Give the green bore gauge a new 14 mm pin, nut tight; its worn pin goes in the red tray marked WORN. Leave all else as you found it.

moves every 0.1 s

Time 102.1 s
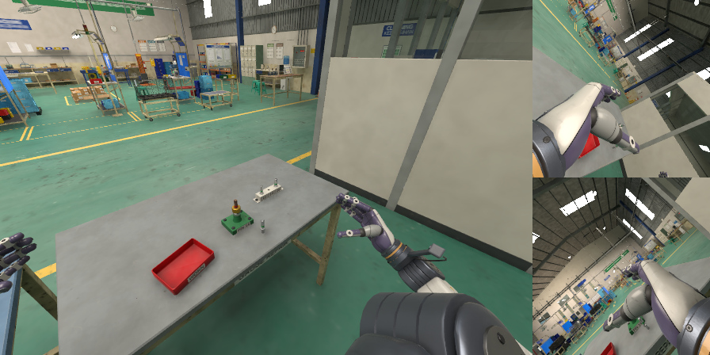C531 R551597357403486518521464591096t515488623i521606624m504606625r487607622l472604602e603611247 L390577304578483560561500421096t515512623i521394624m504394625r487393622l472396602e412633203

hold
hold
Ri501500500r500489501l500498501
Ri502500500m501500500r500458494l502476507
Rm502500500r502437467l506446496
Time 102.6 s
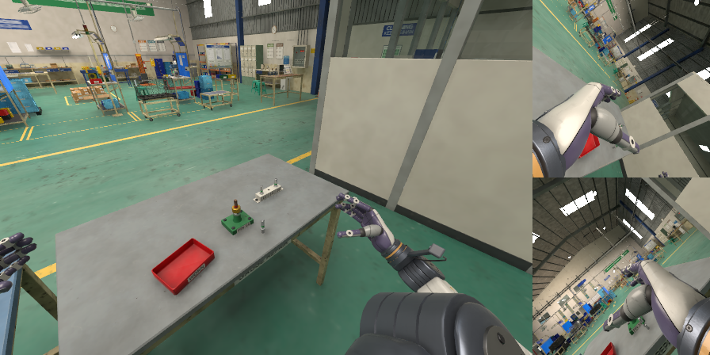C531 R551597357403486518521464591096t515488623i523605624m505606625r487574619l473587608e603611247 L390577304578483560561500421096t515512623i521394624m504394625r487393622l472396602e412633203

Rm502500500r503452448l507440467
Ri501500500l505464455
Rl501491467
Rl500501486
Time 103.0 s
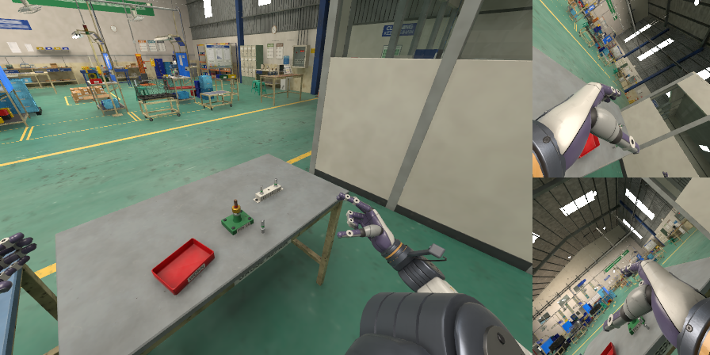C531 R551597357403486518521464591096t515488623i524605624m506606625r490540571l479538564e603611247 L390577304578483560561500421096t515512623i521394624m504394625r487393622l472396602e412633203

Rr500500498l500501496
Rr500500496l500501497 Lm500502500
Li498500500m500519499r500511501l500502501
Li496500500m500544485r500542494l502524507
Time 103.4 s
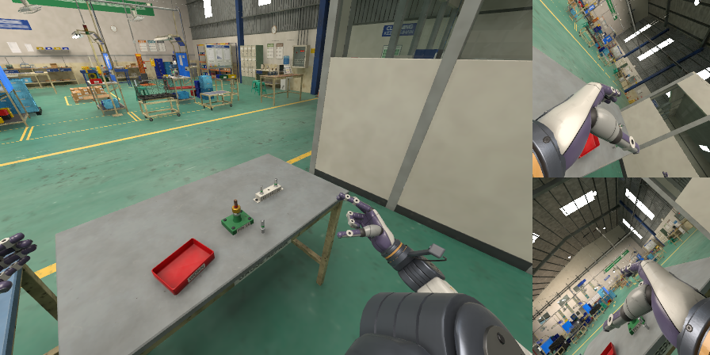C531 R551597357403486518521464591096t515488623i524605624m506606625r490540567l478539560e603611247 L390577304578483560561500421096t515512623i520394624m504408625r487402622l472398604e412633203

Li495500500m502554462r502563467l506554496
Lm502539457r503549448l507560467
Li498500500m502516471l504536455
Ll501509467
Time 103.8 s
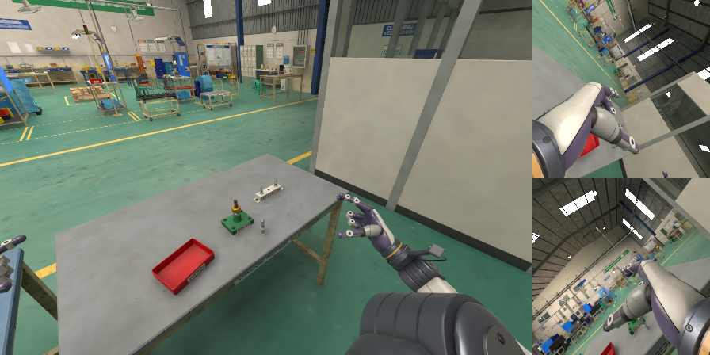C531 R551597357403486518521464591096t515488623i524605624m506606625r490540567l478539560e603611247 L390577304578483560561499421071t515512623i515395624m506457580r490461572l478463569e412633203

Lm500501494r500500496l500499486
Lm500500495r500499495l501500495
Ll501499497 B500497503
Lr500500498 B500488510
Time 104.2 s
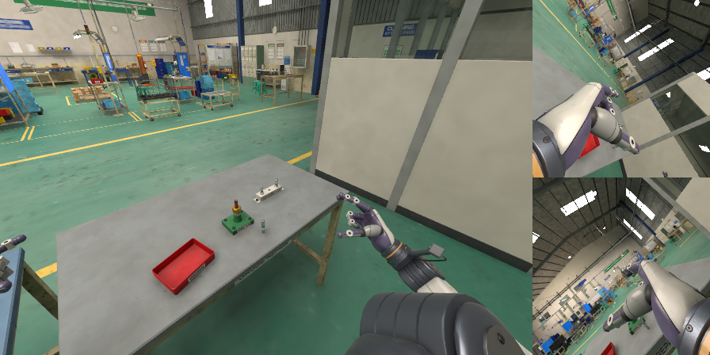C531 R551597358403486518521464591096t515488623i524605624m506606625r490540567l478539560e603611247 L390577304578483560561500421072t515512623i515394624m506457574r490460566l479461560e412633203

Lr500500499 B500476520
B499464530
B498454538
B497446545
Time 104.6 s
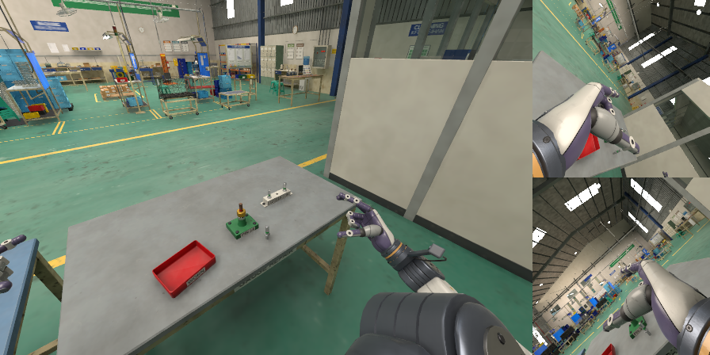C531 R551597357403486518522464591096t515488623i524605624m506606625r490540567l478539560e601611244 L390577304578483560561500421072t515512623i515394624m506457574r490460566l479461560e410633203

B495440551
B492438554
B489437555
B487439554
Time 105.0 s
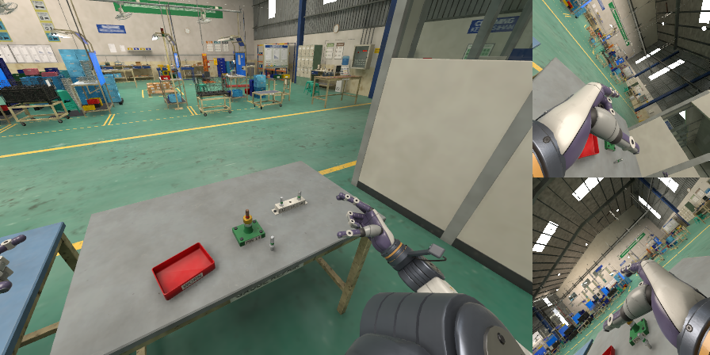C531 R551597357403486518521464591096t515488623i524605624m506606625r490540567l478539560e600611244 L390577304578483560561499421072t515512623i515394624m506457574r490460566l479461560e409633203

B486444551
B485451546
B485458540
B488467532
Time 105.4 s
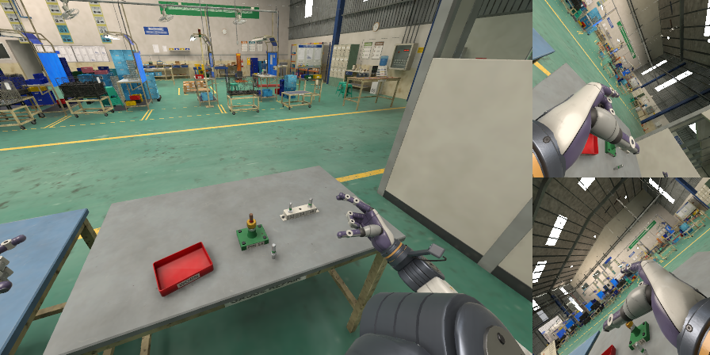C531 R551597357403486517521464591096t515488623i524605624m506606625r490540567l478539560e601611245 L390577304578483560561500421072t515512623i515394624m506457574r490460566l479461560e410633203

B491477523
B494488513
hold
hold
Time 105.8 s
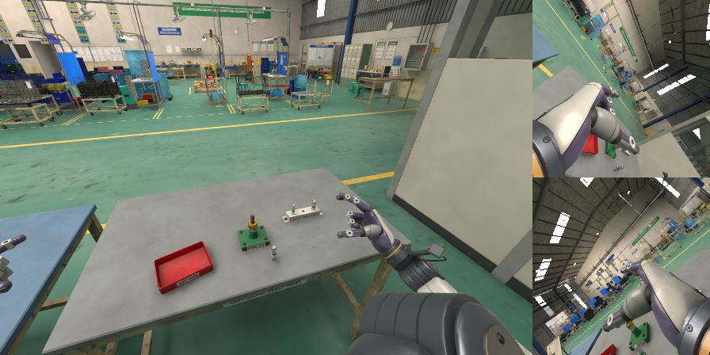C531 R551597357403486518521464591096t515488623i524605624m506606625r490540567l478539560e602611247 L390577304578483560561500421072t515512623i515394624m506457574r490460566l479461560e412633203

hold
hold
hold
hold
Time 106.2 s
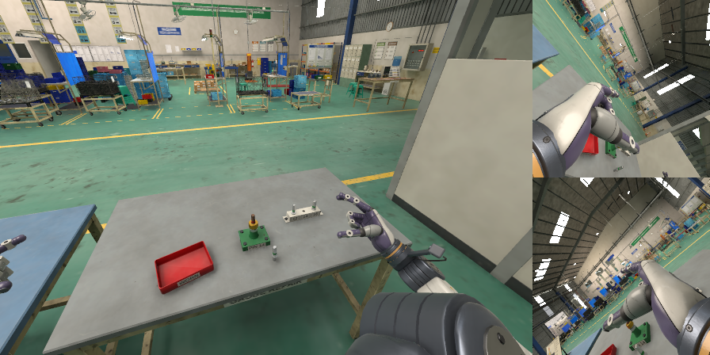C531 R551597357403486518521464591096t515488623i524605624m506606625r490540567l478539560e602611247 L390577304578483560561500421072t515512623i515394624m506457574r490460566l479461560e412633203

hold
hold
hold
hold
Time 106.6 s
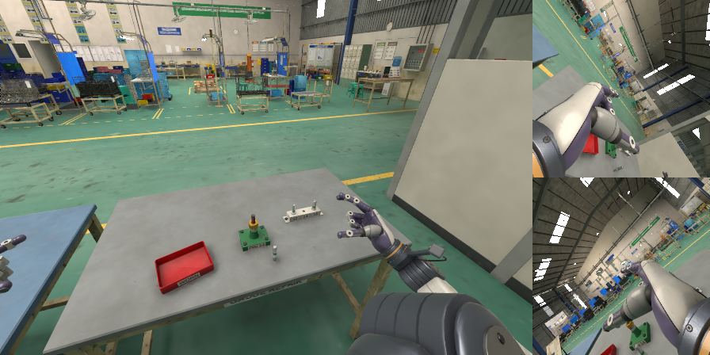C531 R551597357403486518521464591096t515488623i524605624m506606625r490540567l478539560e603611247 L390577304578483560561499421072t515512623i515394624m506457574r490460566l479461560e412633203

L506506510497500505500t500497501i500503501
L511513521493501511500t500488502i500511502
L517521533489502517500t500489501i500511501
L521525540486502520500t500488500i500513500
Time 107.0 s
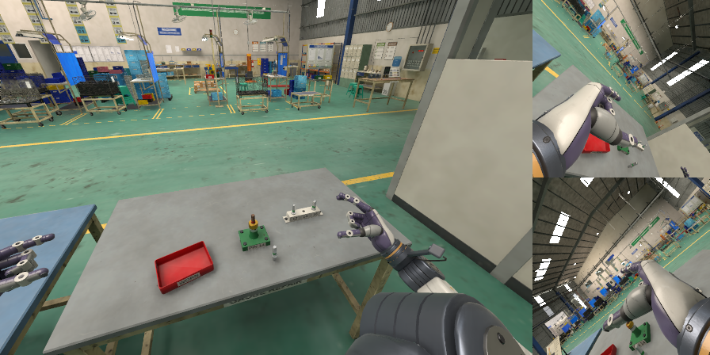C531 R551597357403486518521464591096t515488623i524605624m506606625r490540567l478539560e603611247 L394582312580498560560501420056t515502625i515405626m506457574r490460566l479461560e409630206

L525528544484502522500t500491500i500511500
L526528545484502523500t500489500i500512500
L526528546484501524500t500488500i500512500
L526529547484501524500t500490500i500512500
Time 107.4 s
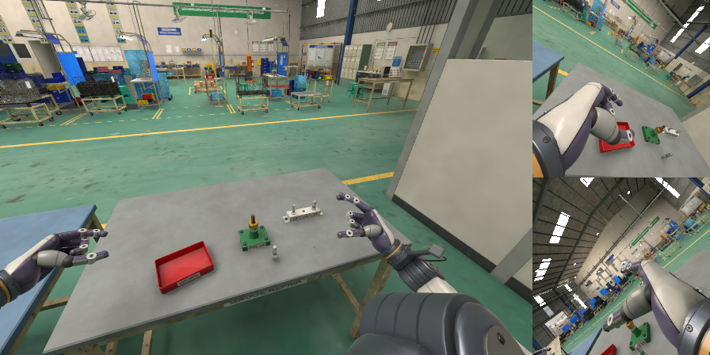C531 R551597357403486518522464591096t515488623i524605624m506606625r490540567l478539560e603611247 L405597332575539553557501418033t515487625i515422625m506457574r490460566l479461560e404623216

L526529547484502524500t500490500i500505500
L527529547484502524500t500501500e491469540
L527527545485502523500t501492499i501512498m500500499r500500499l500500499e488461538
L524526541486501521500t500497500i500502500m500500501r500499500l500501500e496463539
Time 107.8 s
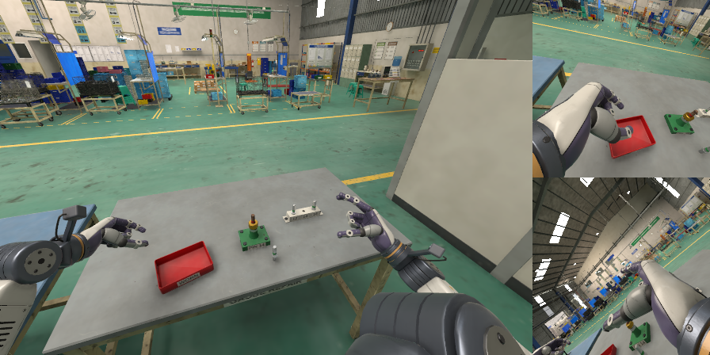C531 R551597357403486518522464591096t515488623i524605624m506606625r490540567l478539560e603611247 L414608347562568540554501416024t515482625i516428625m506457574r490460566l479461559e400611231

L518521532489501517500t501485497i501512497m500500499r500500499l500500499
L514515523492500512500t499500500i499496501m500500501r500500501l500500501
L507507512496500507500
L503503505
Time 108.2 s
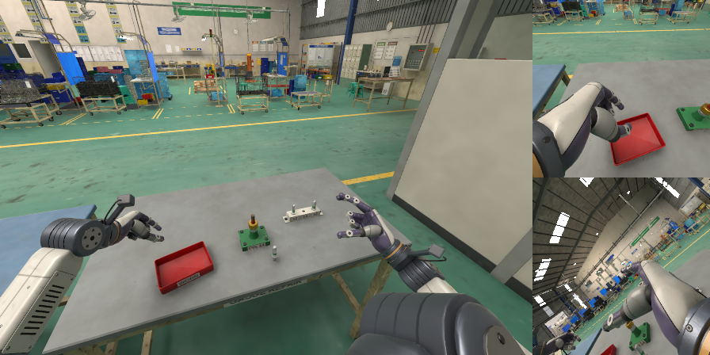C531 R551597357403486518522464591096t515488623i524605624m506606625r490540567l478539560e603611247 L419615357549582531553500415018t515476624i515430625m506457574r490460566l479461560e403603242

hold
hold
hold
R500500501
R498500503
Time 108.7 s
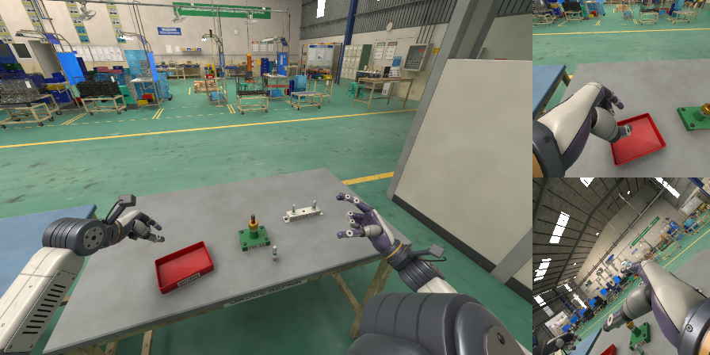C531 R551597357403486518521464591096t515488623i524605624m506606625r490540567l478539560e603611247 L419616358548582531553500415021t515478624i515428626m506457574r490460567l479461560e403603243

R494500506501501499500
R489499511502501499500
R484498516503501499500 L500500500
R479498520503502498500
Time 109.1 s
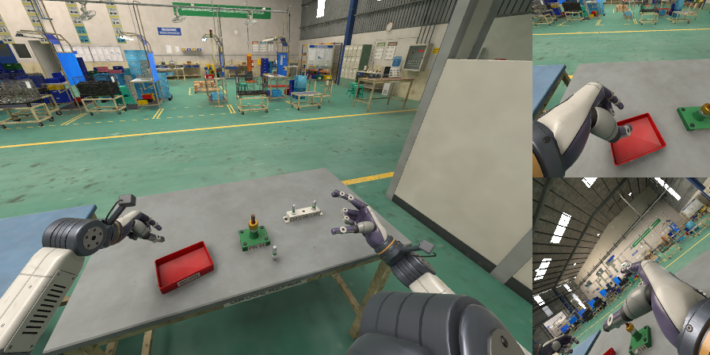C531 R547597361403487518522462590096t515488623i524605624m506606625r490540567l478539560e602614252 L419615358548582531553500415021t515478624i515428626m506457574r490460567l479461560e403603243

R475499523503503498500e496511526
R471498526503504498500e495512530
R467497529503504498500e492514534
R462496531503504497500e489514537
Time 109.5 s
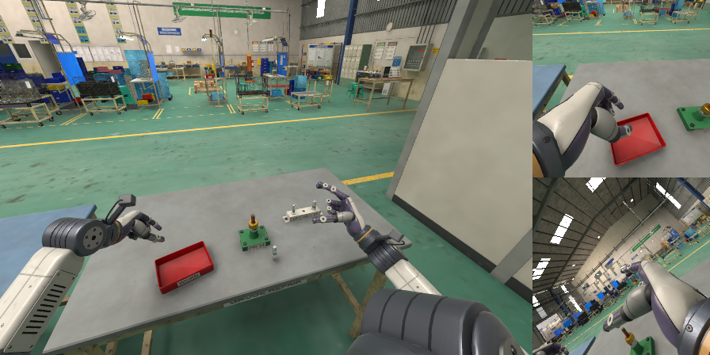C531 R536596372403488522525457587096t515488623i524605624m506606625r490540567l478539560e600618263 L419615358548582531553500415021t515478624i515428626m506457574r490460567l479461560e403603243

R458494533503505496500e487513541
R455491533503505494500
R452488533503506492500
R450486532503506490500
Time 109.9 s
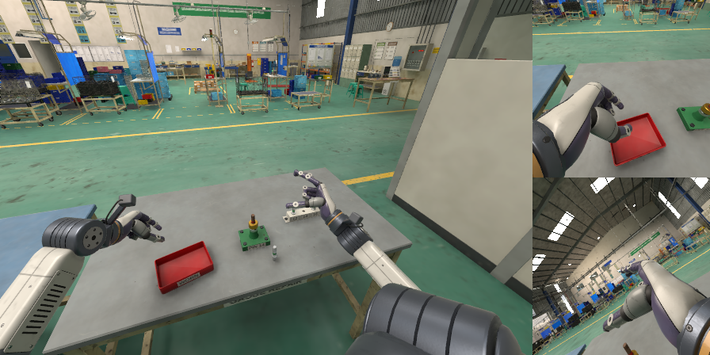C531 R518593385404494528527452583096t515488623i524605624m506606625r490540567l478539560e594623281 L419615358548582531553500415021t515478624i515428626m506457574r490460567l479461560e403603243

R448488531500505491500
R447494529495504493500
R444501525488503495500e477498546
R442507520484501494500e475496544
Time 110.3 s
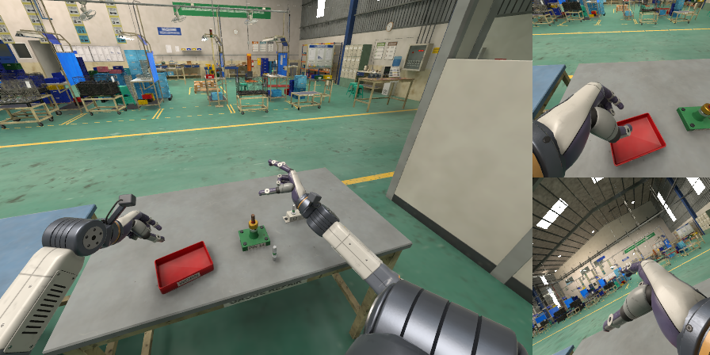C531 R496590396406505533527454584096t515488623i524605624m506606625r490540567l478539560e585623300 L419615358548582531553500415021t515478624i515428626m506457574r490460567l479461560e403603243

R441510515483500492500e474493543
R443512510483499489500e474488543
R446513505483499485500e475484542
R451515501484498482500
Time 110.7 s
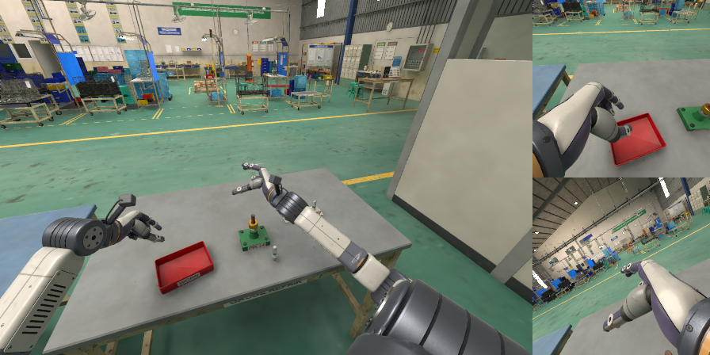C531 R474596401408526528520471593096t515488623i524605624m506606625r490540567l478539560e574620317 L419615358548582531553500415021t515478624i515428626m506457574r490460567l479461560e403603243

R459515498486498480500
R467516495487499478500
R476516493488500476500e483473533
R486516492489500475500e486470530
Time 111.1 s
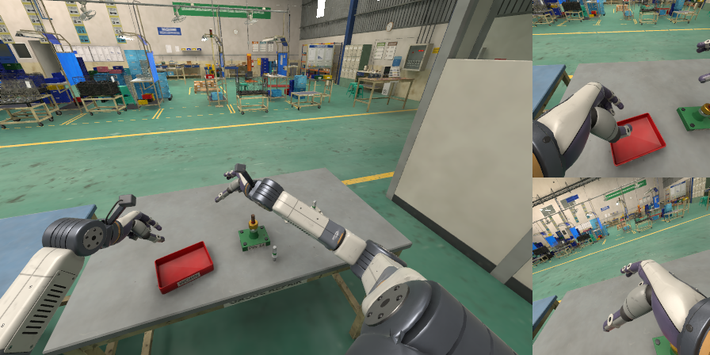C531 R460603399419556520512483598096t515488623i524605624m506606625r490540567l478539560e566611331 L419616358548582531553500415021t515478624i515428626m506457574r490460567l479461560e403603243

R496514493490500474500e489468528
R504512494491501474500e490469524
R511510494492502474500e492471520
R517508495493503475500e493471517
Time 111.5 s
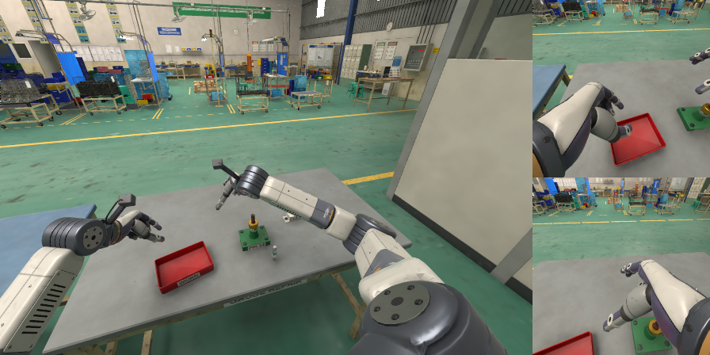C531 R462609396445582513510491599096t515488623i524605624m506606625r490540567l478539560e562598340 L419615358548582531553500415021t515478624i515428626m506457574r490460567l479461560e403603243

R521506496493503476500e495472515
R524504496493503478500e497474512
R526501496494504480500e498476510
R526499497495504481500e499478508
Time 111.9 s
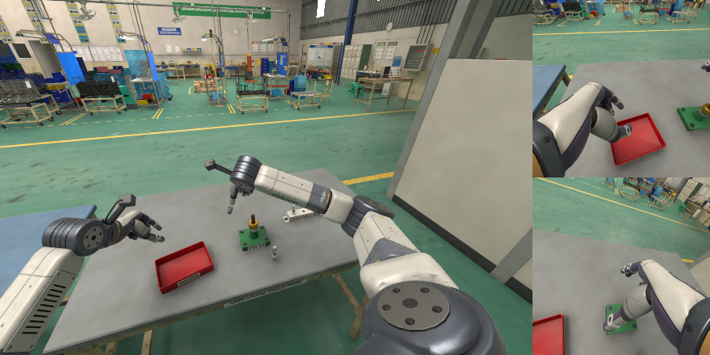C531 R472612394473596507513497599096t515488623i524605624m506606625r490540567l478539560e561588345 L419615358548582531553500415021t515478624i515428626m506457574r490460567l479461560e403603243

R525498497495504483500e499481507
R522497497495504486500e499484505
R519497497496503488500e500487504
R516497498497502491500e500489503
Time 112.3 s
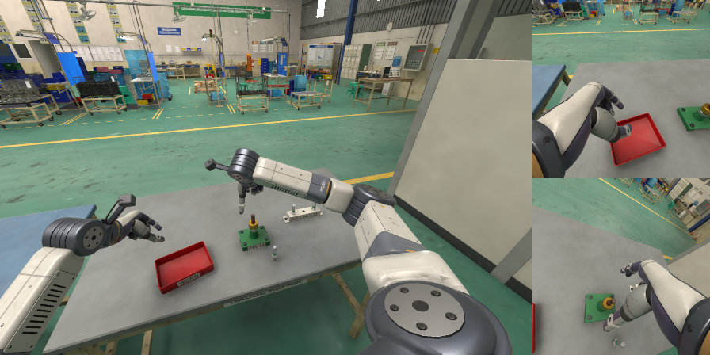C531 R482611393493600502518499598096t515488623i524605624m506606625r490540567l478539560e560581347 L419615358548582531553500415021t515478624i515428626m506457574r490460567l479461560e403603243

R512498498498502493500e500493502
R508498499499502496500 L500499500
hold
R500499500500500499500
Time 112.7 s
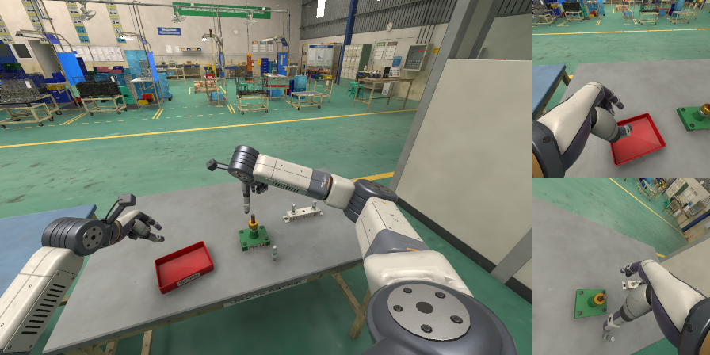C531 R486610392500600500520500598096t515488623i524605624m506606625r490540567l478539560e561579348 L419615358548582531553500415021t515478624i515428626m506457574r490460567l479461560e403603243

hold
R500500500
hold
R500502500500503500500t500508501i500489501m500492500
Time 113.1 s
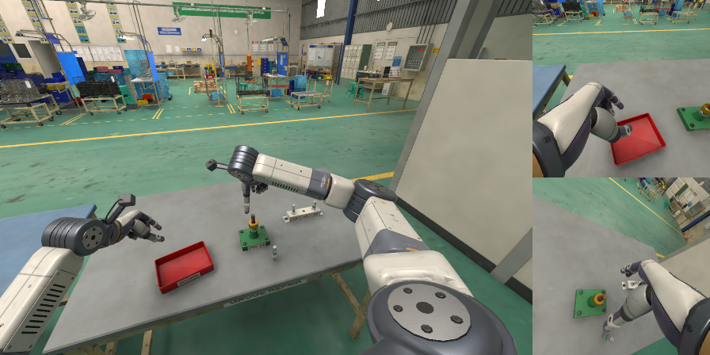C531 R486610392500600500520500598096t515488623i524605625m506606625r490540567l478539560e561579348 L419615357548582531553500415021t515478624i515428626m506457574r490460567l479461560e403603243

R500508501500511500500t500512501i500485501m500488500
R500516501500521500500t500514501i500487500m500488500
R500525502500531500500t500512500i500489500m500488500
R499529502500538500500t500512500i500488500m500488500e467515502
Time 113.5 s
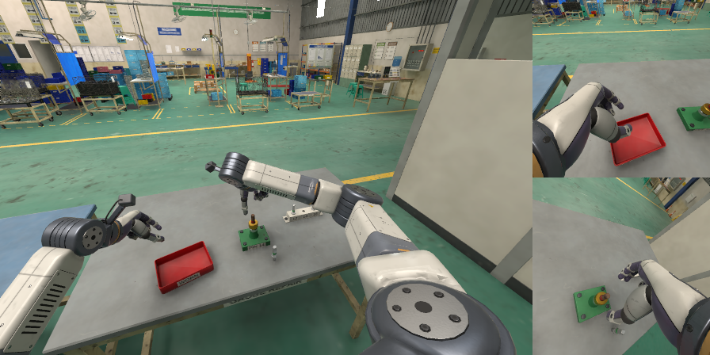C531 R486617393500600500550500587067t515505624i524586625m506589625r490540567l478539560e554583349 L419615358548582531553500415021t515478624i515428626m506457574r490460567l479461560e403603243

R499532501499542500500t500513500i500488500m500488500e467497506
R499530501499543500500t500510500i500495500m500489500e468477510
R501526501500544499500t500503500i500497500m500495500e467471510
R502523501501544499500t500502500m500497500e468477506
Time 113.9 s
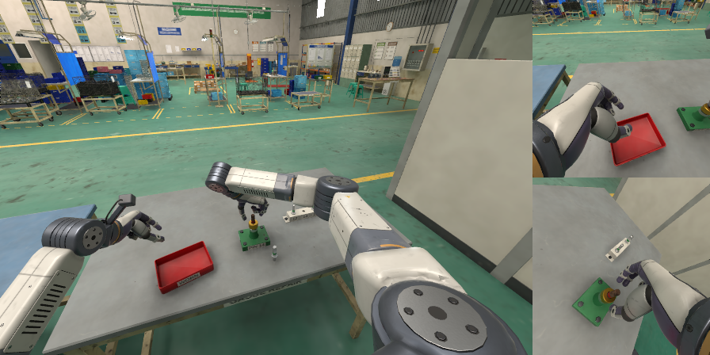C531 R486629393500600500590500544047t515515624i524577625m506578625r490540567l478539560e541578351 L419615357548582531553500415021t515478624i515428626m506457574r490460567l479461560e403603243

R501520501500544500500t500504499i500496499m500497499r500500499e466485503
R500518501500542500500t500500499i500499500m500499500e468491500
R500515501500538500500t500501500e472498498
R500514500500532500500e478500497
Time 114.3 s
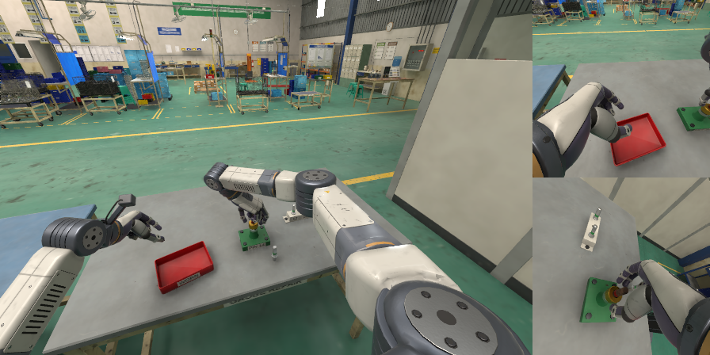C531 R486636393500600500599500489044t515517624i524576625m506576625r490540566l478539560e529574352 L419615357548582531553500415021t515478624i515428626m506457574r490460567l479461560e403603243

R500513499500524500500t500500501
R500511500500516500500
R500507500500508500500
hold
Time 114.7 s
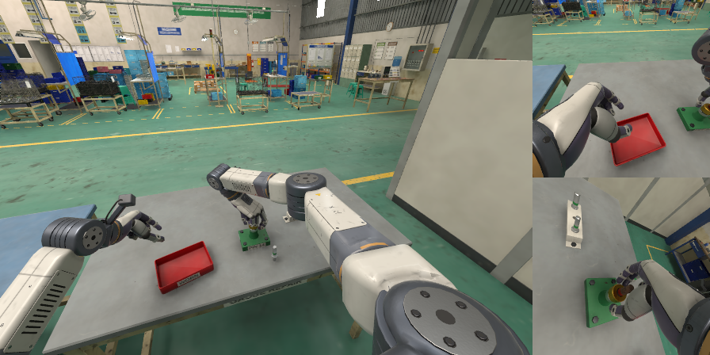C531 R486640393500600500595500470044t515517625i524576625m506577625r490540566l478539560e523576350 L419615357548582531553500415021t515478624i515428626m506457574r490460567l479461560e403603243

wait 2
Rt500506500i500495500m500495500
R500499500
Rt500506500i500495500m500495500
Rt500505500i500495500m500495500
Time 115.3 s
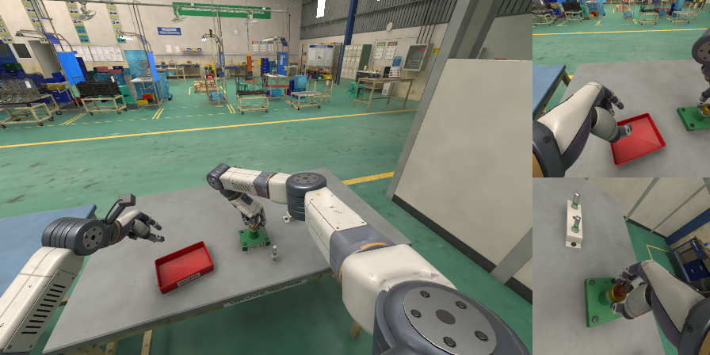C531 R486639393500600500595500470034t515522625i524571625m506572625r490540566l478539560e523576350 L419615357548582531553500415021t515478624i515428626m506457574r490460567l479461560e403603243

Rt500501500i500495500m500495500
Ri500499500m500495500
Rt500506499i500497499m500499499
Rt502524493i499489497m500492496r500501498l501500498
Rt503535488i498483495m500486494r500500497
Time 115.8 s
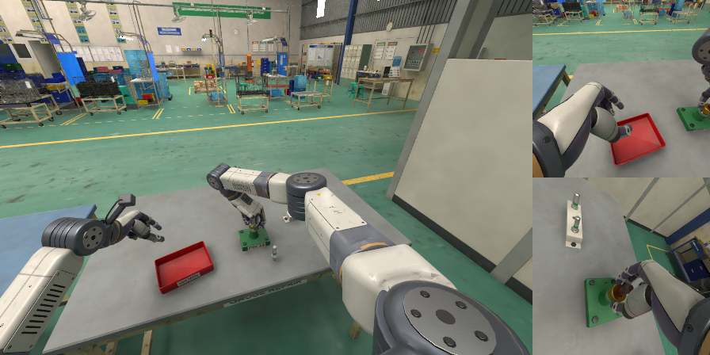C531 R486639393500600500595500470029t515524625i524569625m506568625r490540565l479539559e523576350 L419615357548582531553500415021t515478624i515428626m506457574r490460567l479461560e403603243

Rt503532488r500500497l501500497
R501500500500499500500i497483495r500500497
R501500500500495500500t504531489r500500497l500500498
R501500500500490500500r500500497l500500498
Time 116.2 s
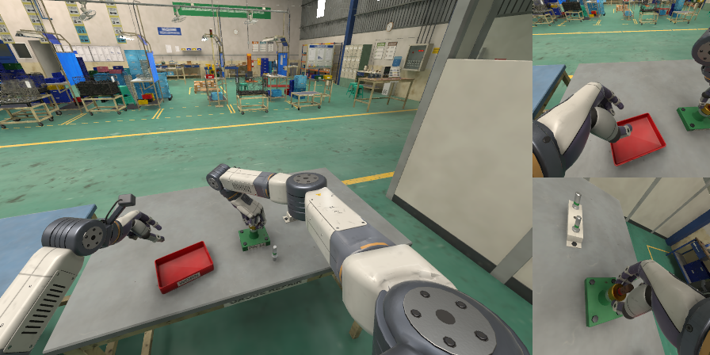C531 R486640393500600500596500471028t515525624i524569625m507567625r490540562l479539556e524576351 L419615357548582531553500415021t515478624i515428626m506457574r490460567l479461560e403603243

R501500500500485500500t504534487i498481494m499485494r500500497l500501498
R501500500500481500500t503538484i498479493m499484493r500501497l501501498
R501500501500478500500t502542481i497477492m499482492l500501498
R501500502500473500500t501542480i496477492l500501498
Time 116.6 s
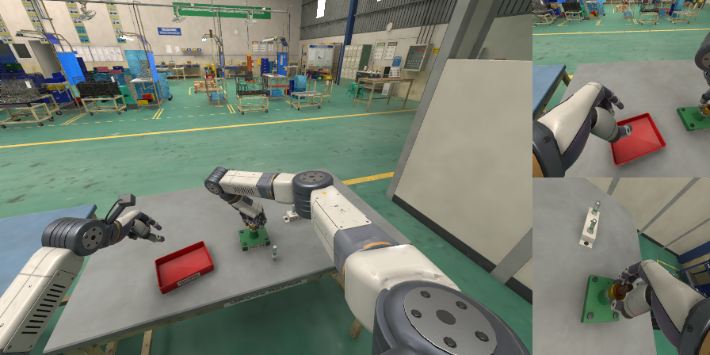C531 R486640393500600500600500496027t520526624i524569625m505565624r491541558l479541553e528575352 L419615358548582531553500415021t515478624i515428626m506457574r490460567l479461560e403603243

R501499502500466501500t499542481r499501498
R501499502500457501500t497541481i498476492m501484493l500501498e531489503
R501499503500447501500
R500499503501439500500t495541481r500502499e545484500
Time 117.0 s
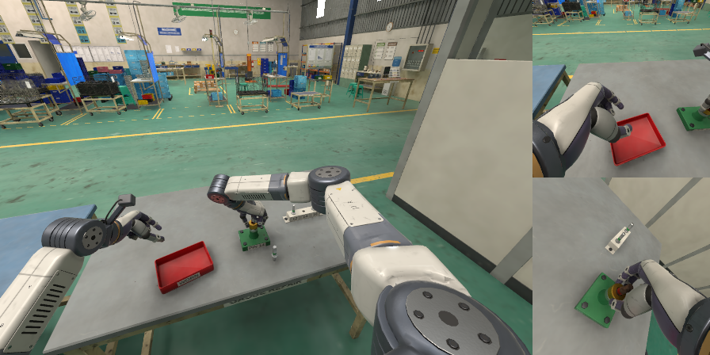C531 R486640393500600499587501549026t517526624i525569625m504566625r490541556l478542551e539572353 L419615358548582531553500415021t515478624i515428626m506457574r490460567l479461560e403603243

R500500502501436500500
R501500501500436500500
R501499500500436501500t507541481i495479492m501481491
R501499500500437501500e551490486
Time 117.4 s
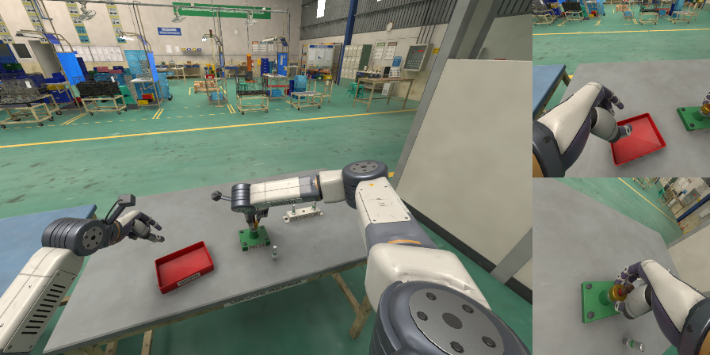C531 R486640393500600500519500598026t510526624i526567625m505567625r490543556l478542551e560567350 L419615358548582531553500415021t515478624i515428626m506457574r490460567l479461560e403603243

R500499500500440501500
R500499500500443501500e534490487
R500499500500451501500t508541481i496477492
R500499500500460501500
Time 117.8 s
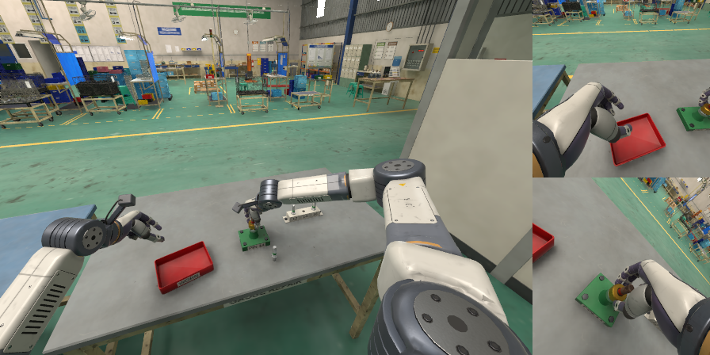C531 R486640393501600499451501587027t511527624i525568625m506568625r490543556l478542551e573564345 L419615357548582531553500415021t515478624i515428626m506457574r490460567l479461560e403603243

R499500500500466501500
R499500500500467501500
R499499500500468500500t508538483i496479492m500481492
R499499500500468500500t508531488i496482494m500485494
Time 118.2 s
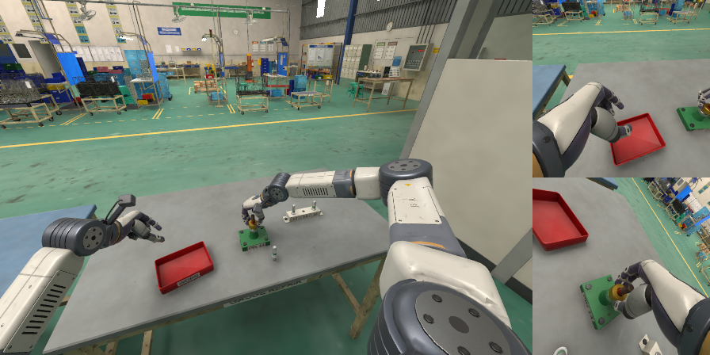C531 R486640394500600500417500555026t512526624i525568625m506568625r490543556l478542551e575564345 L419615357548582531553500415021t515478624i515428626m506457574r490460567l479461560e403603243

R499499500500468500500t507530489i496483494m500486494
R499499499500467501500i496483495e490514504
R499499499500462501500m500487495e486523504
R499499498500456500500t505532488i497481494m500486495
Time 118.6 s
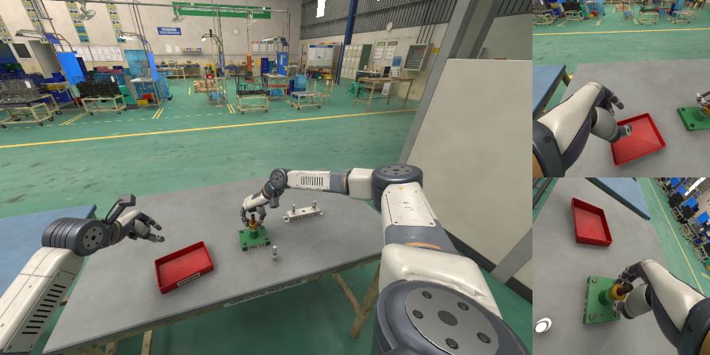C531 R486639394500600500400500507027t515526624i524569626m506567625r490543556l478542551e571569346 L419615357548582531553500415021t515478624i515428626m506457574r490460567l479461560e403603243

R499500498500451500500
R499500498500444500500t505536485i497478493m500484493
R499500498500439500500t505540482i496477492m500482492
R499500497500437500500t505541481i496476491m499481492
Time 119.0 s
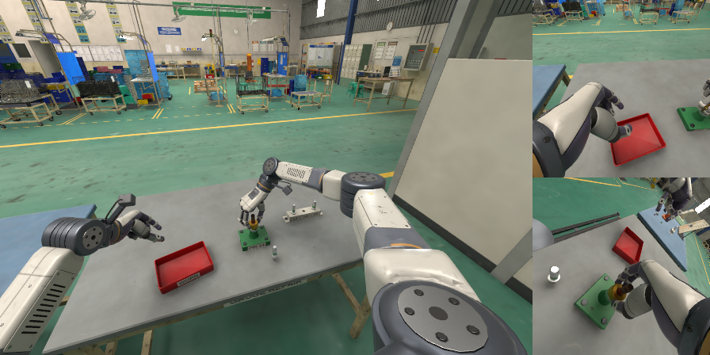C531 R486639394499600500421499438027t515526624i525569625m506567625r490543556l478542551e553575350 L419615357548582531553500415021t515478624i515428626m506457574r490460567l479461560e403603243

R500500497500436499500t506541481e415500505
R500500497501436499500
R500500498501441498500
R501499498500453498500
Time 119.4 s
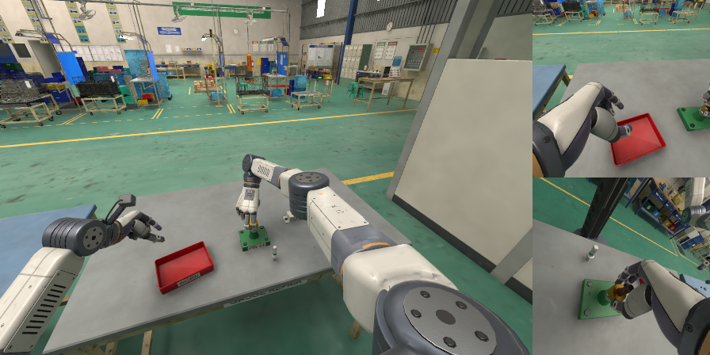C531 R486640393498600500494500400026t516525624i525568625m504565624r490543556l478542551e521575350 L419616357548582531553500415021t515478624i515428626m506457574r490460567l479461560e403603243

R501499498500468498500
R501499499500483498500t503543480m501485493
hold
hold
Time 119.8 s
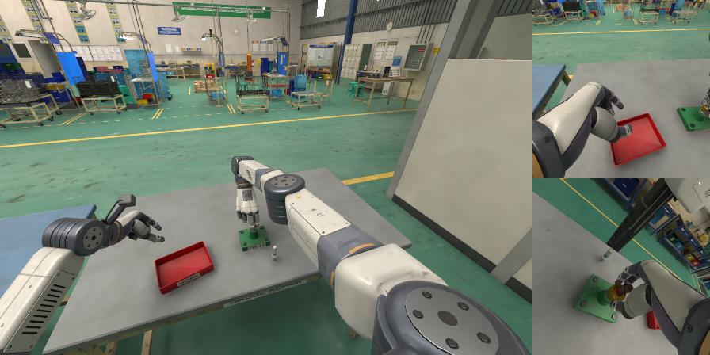C531 R485639393499600499524499403026t517525625i525568625m505564624r490543556l478542551e510575347 L419616357548582531553500415021t515478624i515428626m506457574r490460567l479461560e403603243

hold
R502500500501501499500t502537484i496480493m501487494
R503500500501503499500t500517496i498492498m501494498
R503500500501512499500t500499500i500501500m500501500
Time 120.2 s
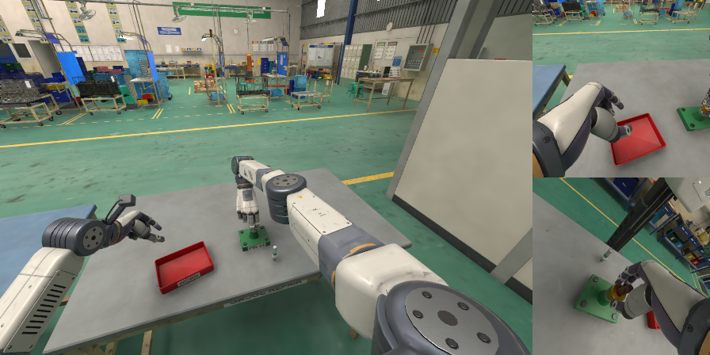C531 R486639393499600499522500402027t517524625i524568625m505565625r490543556l478542551e512575348 L419615357548582531553500415021t515478624i515428626m506457574r490460567l479461560e403603243

R503500500500524499500t501498500i501503500m499502500
R502500501500541499500t501497500i501505500m499504500e548499510
R503500502500556499500t501494499i500508500m500508500r500498504l500499503
R504500501500564499500t500496499i499504500m501507500
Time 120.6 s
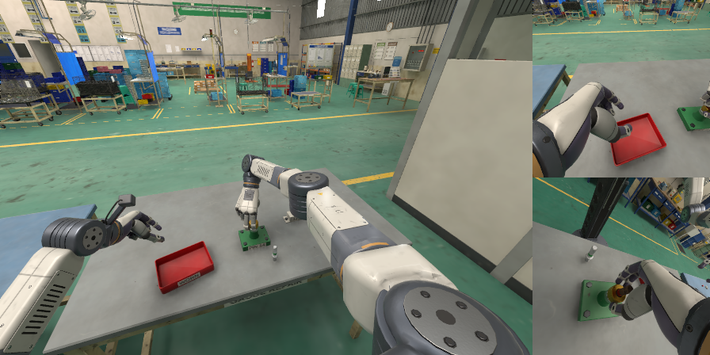C531 R486640393500600500473500404038t517519625i525574625m504570625r490542557l478542551e529575351 L419615357548582531553500415021t515478624i515428626m506457574r490460567l479461560e403603243

R503498501500565500500t499498499r500498507l501498506e588497498
R502497501500565500500t499501500l500500503
R501498500500565500500t499502500m501501500r500500504l500500503
R500499500500559501500r500500502l500500502e560486485
